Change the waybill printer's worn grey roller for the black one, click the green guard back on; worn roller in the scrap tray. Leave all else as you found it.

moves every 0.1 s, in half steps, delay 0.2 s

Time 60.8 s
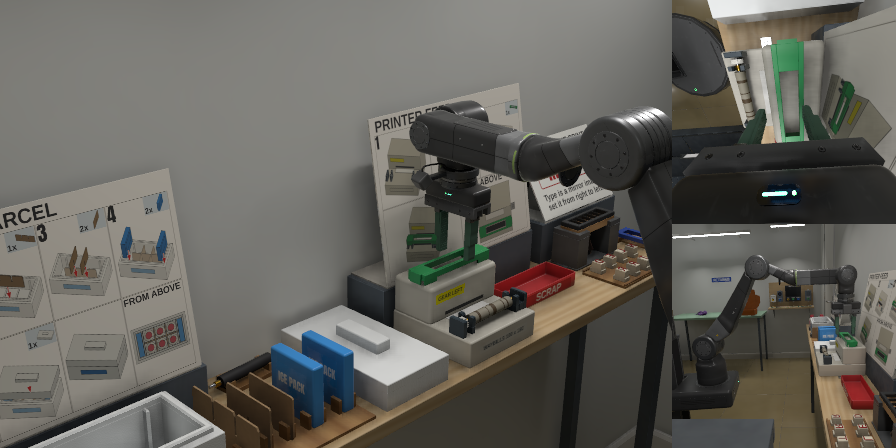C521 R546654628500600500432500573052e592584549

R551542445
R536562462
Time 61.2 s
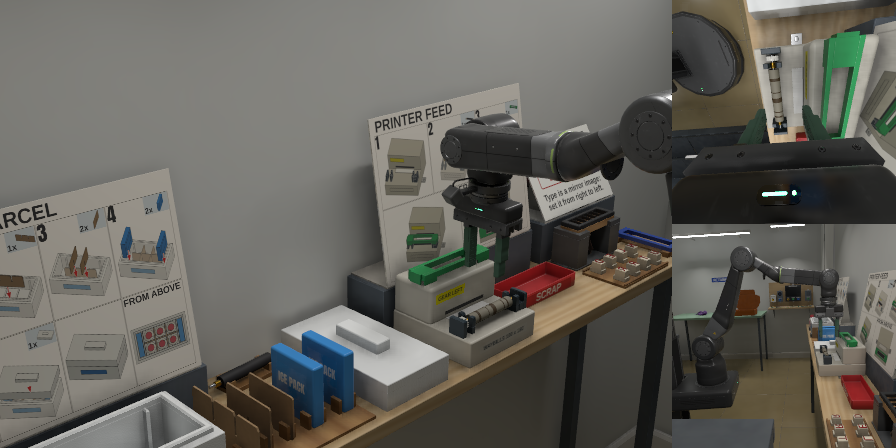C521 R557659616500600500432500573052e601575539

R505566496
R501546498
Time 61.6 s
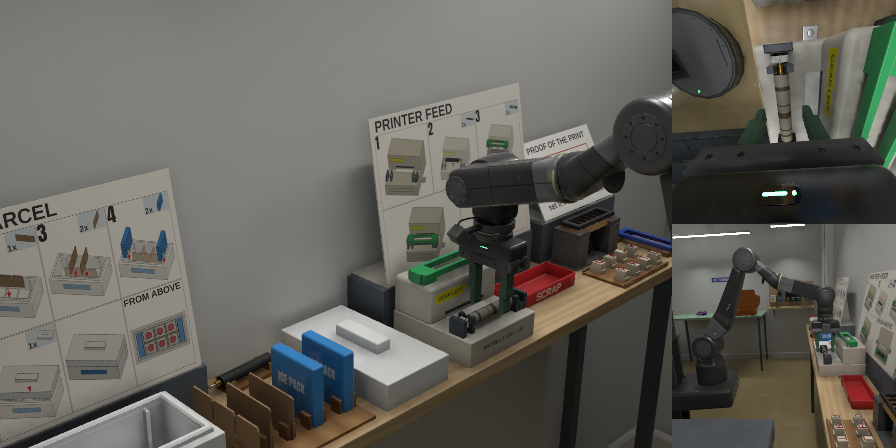C521 R559675614500600500432500573052e600576541

hold
R501496498502500501460
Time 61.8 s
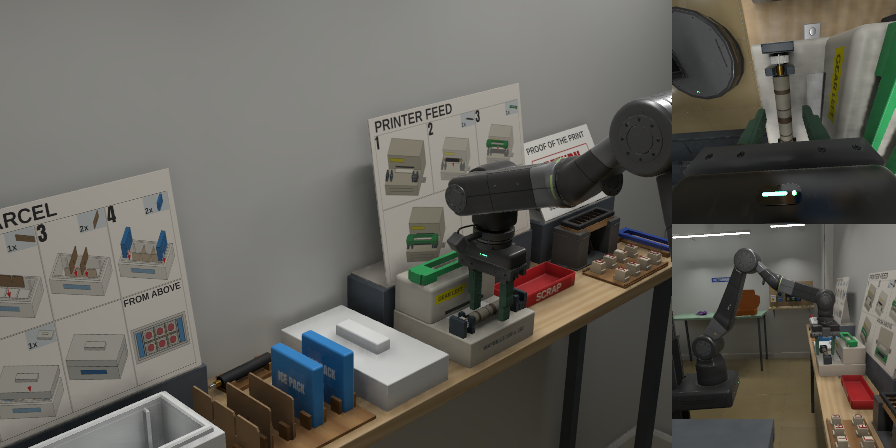C521 R559677614500600500432500573052e599576541

R501498498502500501460
R501498498500498500460
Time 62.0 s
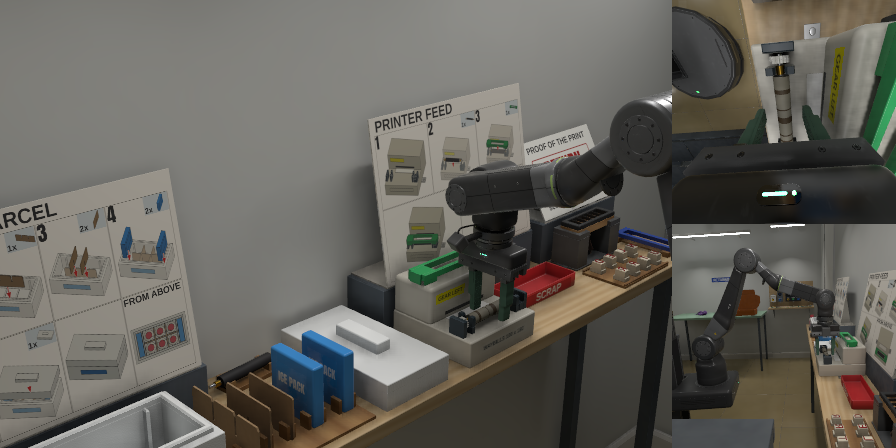C521 R559677614500600500432500573052e599576541

hold
R501498498500500500469
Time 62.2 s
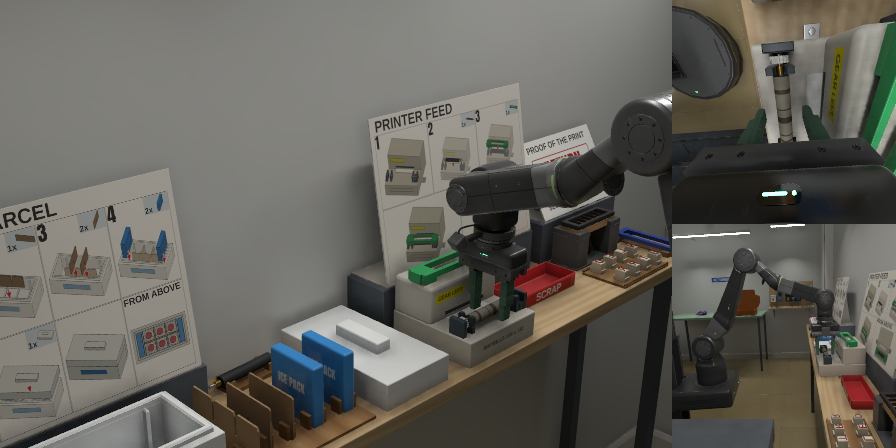C521 R559677614500600501432499573052e599576541

hold
hold
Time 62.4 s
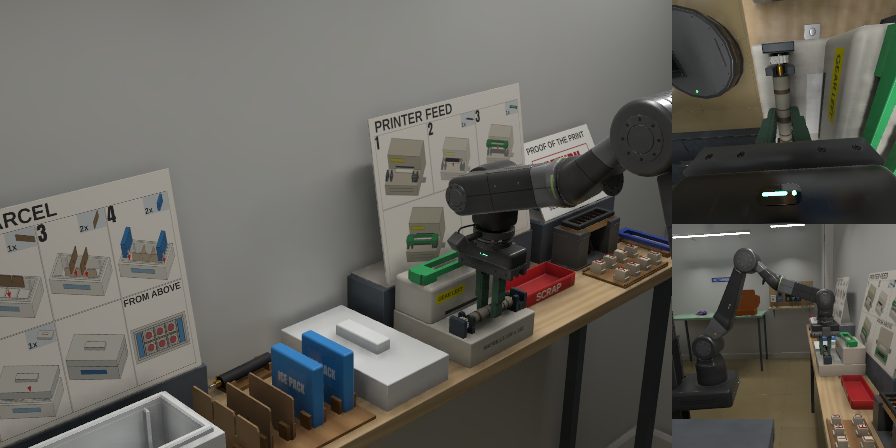C521 R559677614500600500431500572019e599576541

R501490498
R501476498
R501456498
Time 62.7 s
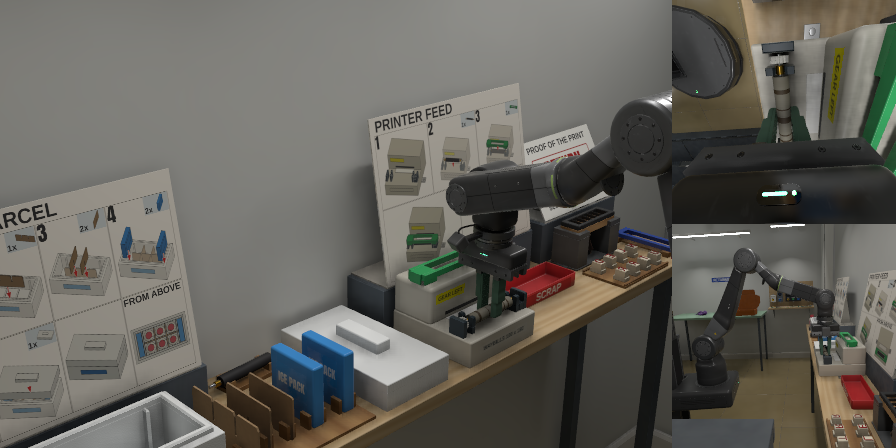C521 R559677614500600500431500573019e599576541

R500440500
R520438517502500501500
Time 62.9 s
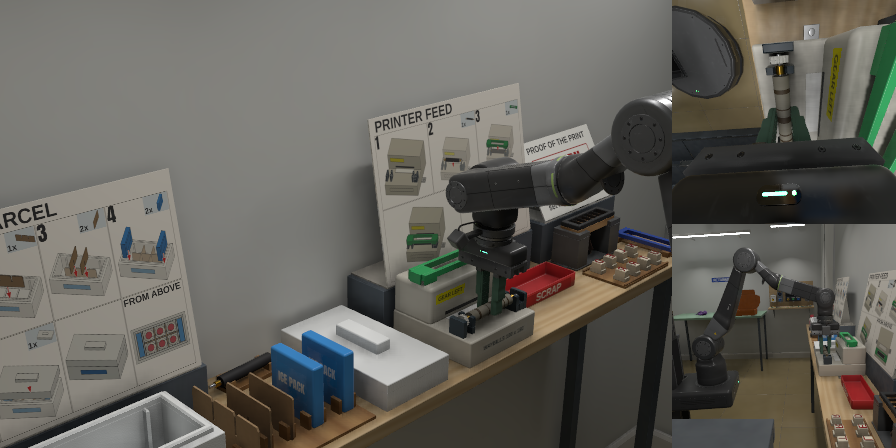C521 R559675614500600500431500573019e600576541

R550446546504502502500
R575462568504502502500
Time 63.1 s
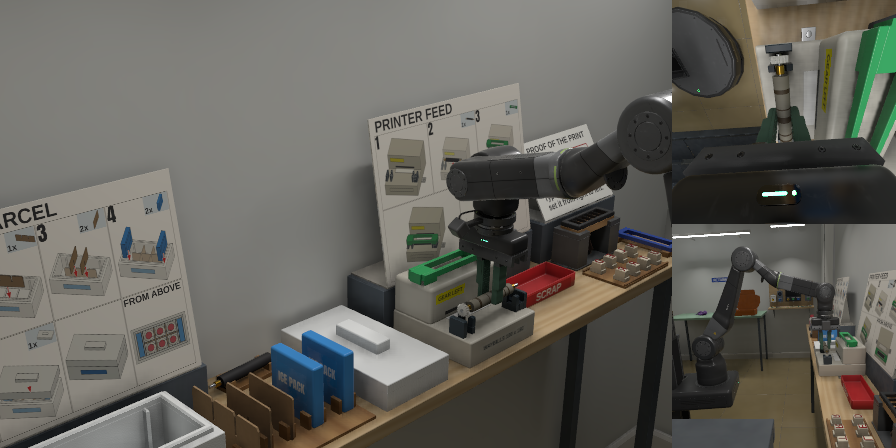C521 R559669614500600500431500573019e601575539

R585476578504502502500
R590488583504502505500
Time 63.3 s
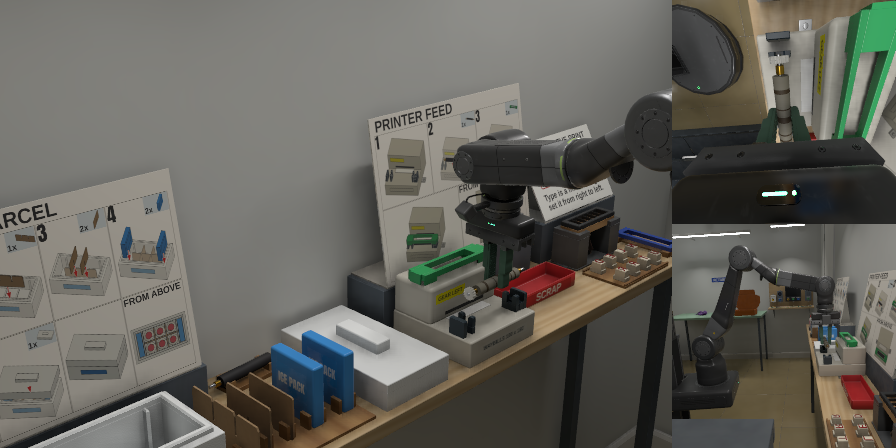C521 R564663619499600502432498573019e604574539

R592494584504502505500
R584498589505502503500
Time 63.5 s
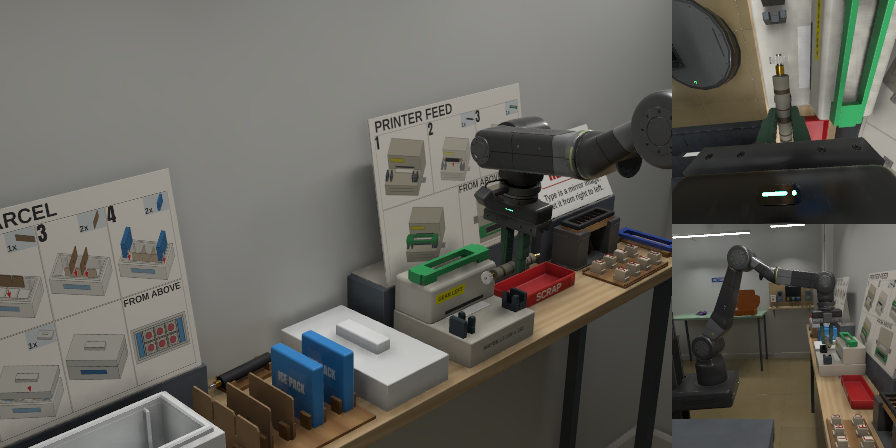C521 R573660627498600503432497573019e607574543

R574500595505502503500
R548512599505502503500
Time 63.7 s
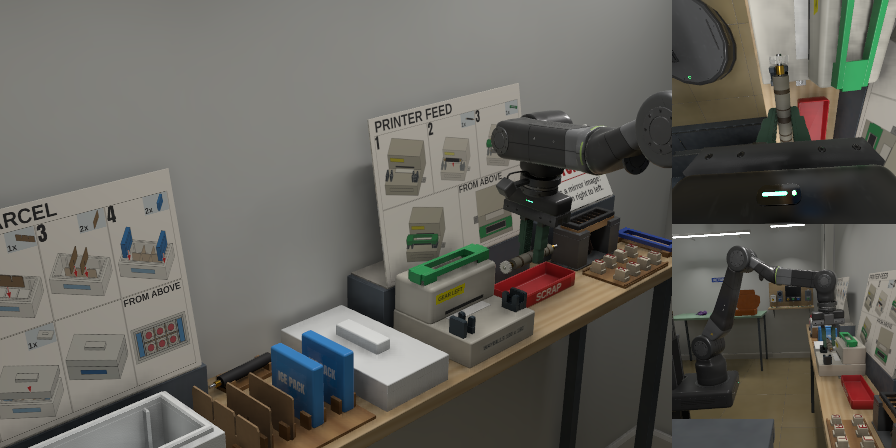C521 R582660636496600504433494574019e610576548

R512530599505502503500
R486556583
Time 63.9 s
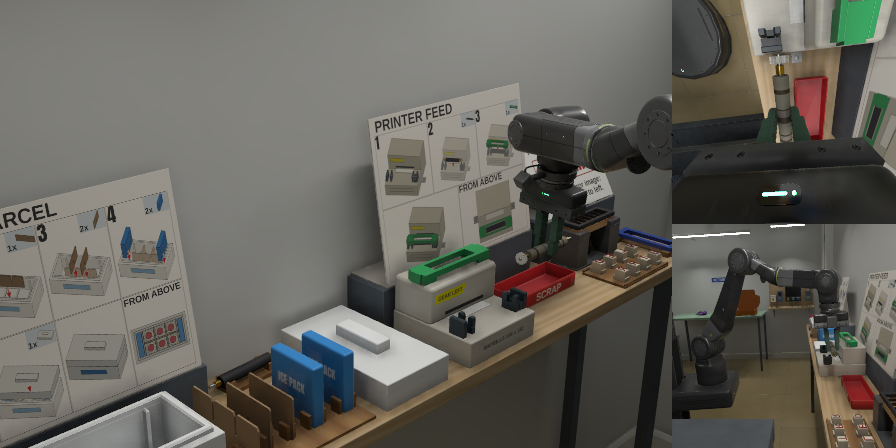C521 R590660647495600505433493574019e612580555

R481576562504500502500
R486572540
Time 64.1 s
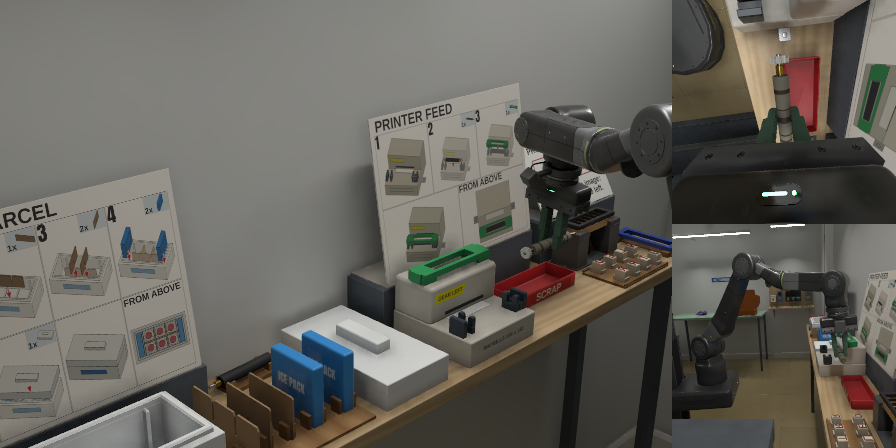C521 R593663657494600507434491574019e611586564

R491550522504502502500
R494526508
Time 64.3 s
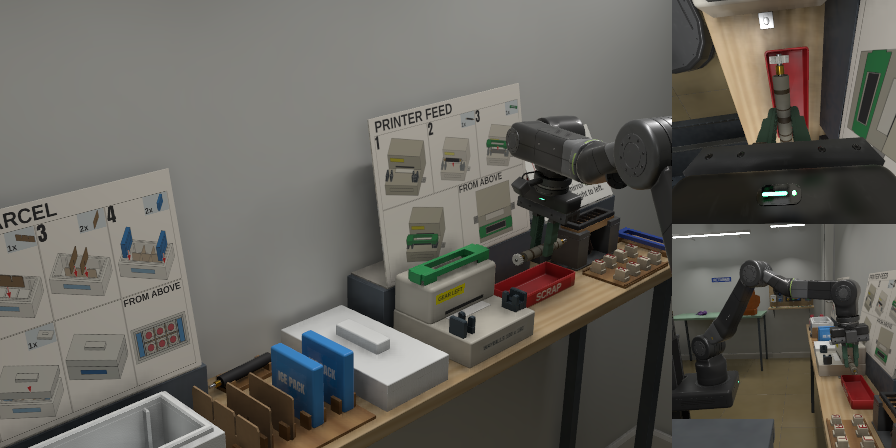C521 R591671665494600507434490574019e609592571

hold
R499500497
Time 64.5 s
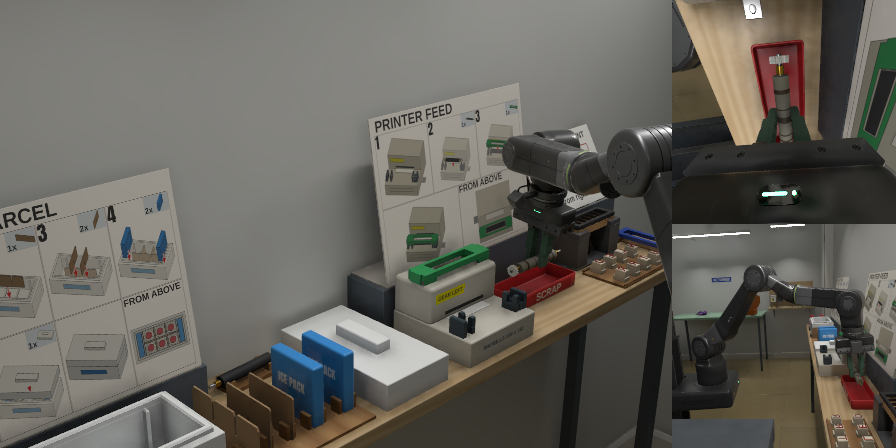C521 R590677668493599508434489575019e608596574

hold
hold
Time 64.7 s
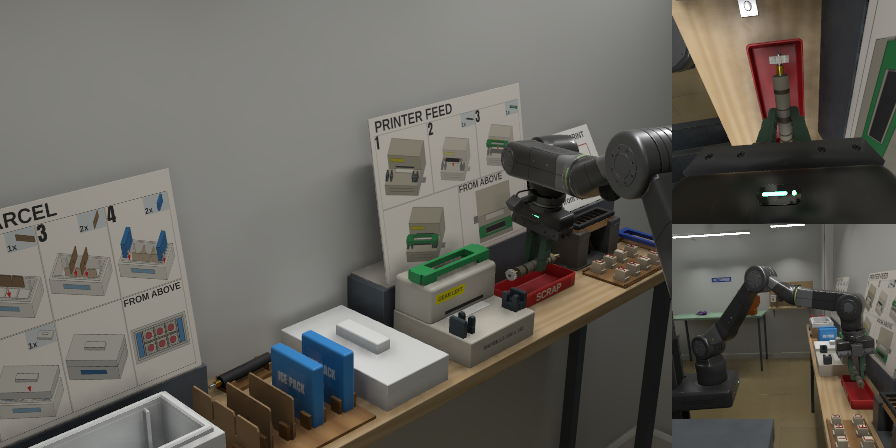C521 R590679668493599509435489575019e608596574

R498508499500498500500
R497522501
R496536503498498499500
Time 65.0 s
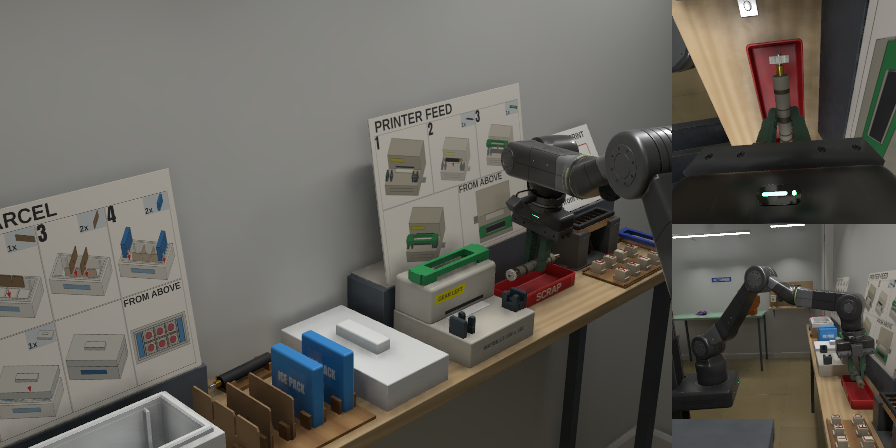C521 R590679668493599509435489575019e608596574

R499540502
R500536500500498500500
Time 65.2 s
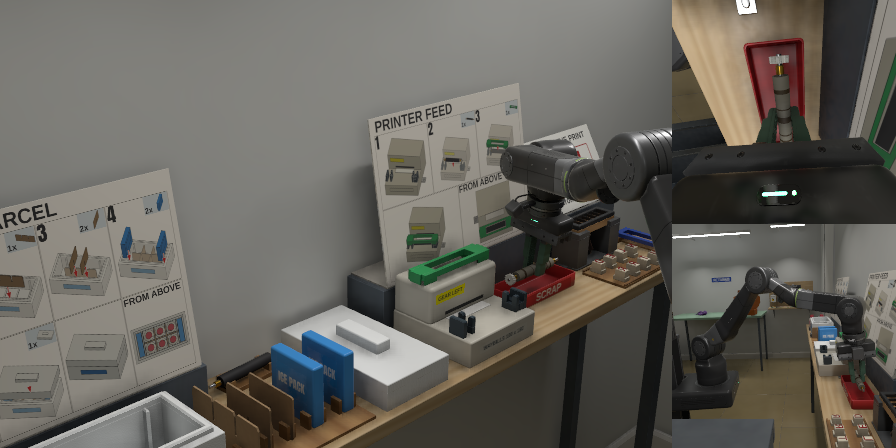C521 R589682669493599508434489574019e608597575

R502528496
R500516496
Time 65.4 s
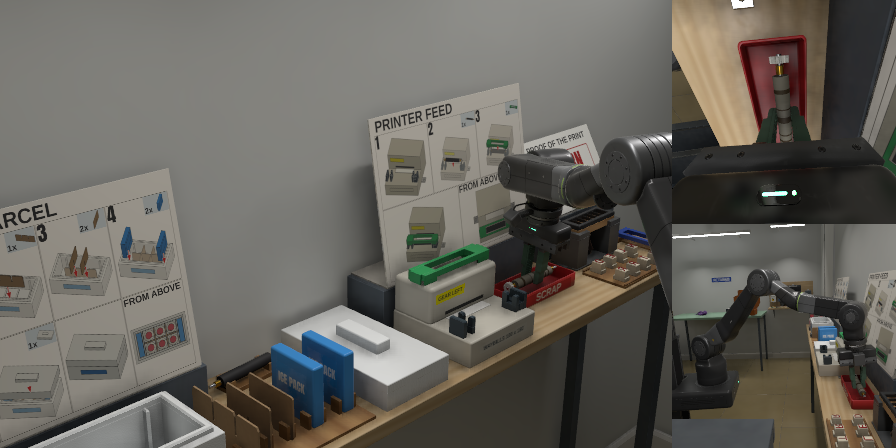C521 R589687669493599508433490574019e607600577

hold
hold
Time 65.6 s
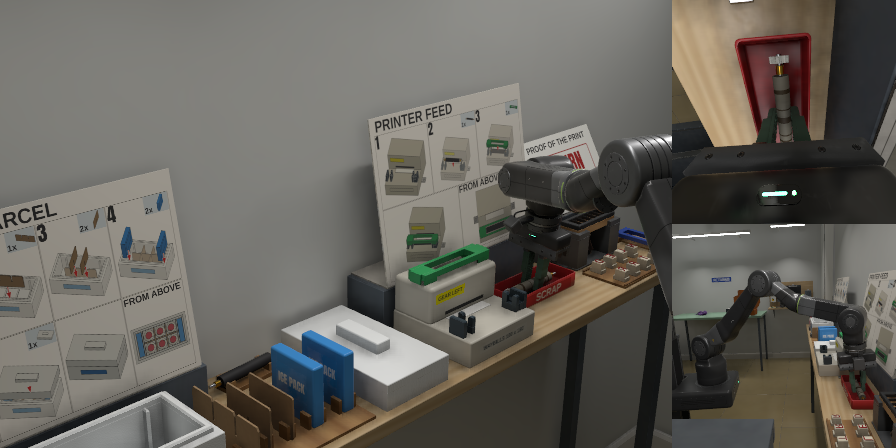C521 R589690669493599508433490574019e607600578

R501498498
hold
R501498498500500500510
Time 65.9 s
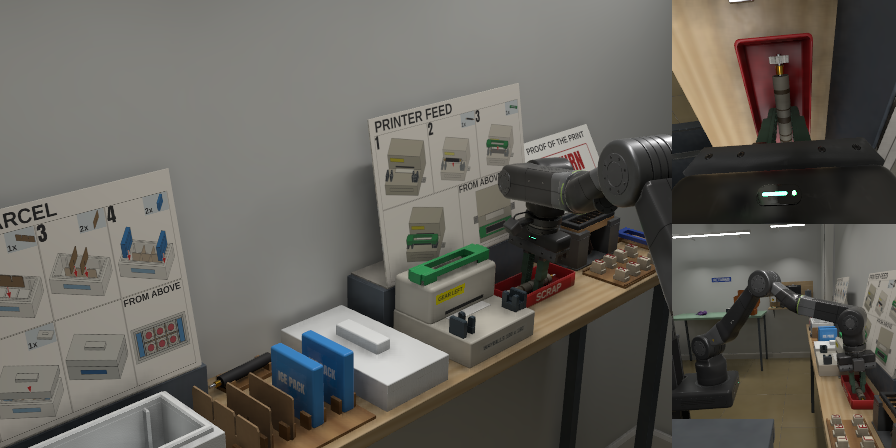C521 R589690669493599508433490574019e607601578

R501498498500500500506
hold
hold
